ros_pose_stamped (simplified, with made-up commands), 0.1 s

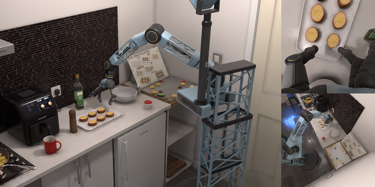R 627 575 94, -15 26 -96, 84 54 1, 63, tips 0 -44 176, 30 124 157, 0 42 178, -30 124 157. Camera -1779 1578 1354, 80 -43 -42, -48 -88 0
pose: {position: {x: 0.6272, y: 0.5751, z: 0.0944}, orientation: {x: -0.475, y: -0.867, z: -0.078, w: 0.127}}
gripper: {position: 0.0634}
thumb: {thumb_x: 0.0000, thumb_y: -0.0445, thumb_z: 0.1758}
index: {index_x: 0.0303, index_y: 0.1242, index_z: 0.1572}
middle: {middle_x: 0.0000, middle_y: 0.0422, middle_z: 0.1780}
ring: {ring_x: -0.0303, ring_y: 0.1240, ring_z: 0.1572}

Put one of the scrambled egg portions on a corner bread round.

pose: {position: {x: 0.6227, y: 0.5236, z: 0.1180}, orientation: {x: -0.476, y: -0.868, z: -0.071, w: 0.123}}
gripper: {position: 0.0641}
thumb: {thumb_x: 0.0000, thumb_y: -0.0448, thumb_z: 0.1760}
index: {index_x: 0.0303, index_y: 0.1242, index_z: 0.1571}
middle: {middle_x: 0.0000, middle_y: 0.0430, middle_z: 0.1784}
ring: {ring_x: -0.0303, ring_y: 0.1244, ring_z: 0.1568}
